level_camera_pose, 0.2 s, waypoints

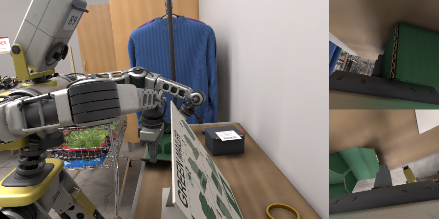R -63 363 723, -7 99 9, -26 7 -96, 0. L -10 389 1052, -66 73 18, -25 1 -97, 9. Base. Camera 423, -2 27 96, 100 7 0
R484591431493599509474507404000 L498597513434573518475501403009 B500500500

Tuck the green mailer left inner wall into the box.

R486590435495598518474516405000 L497600513431570518475500403008
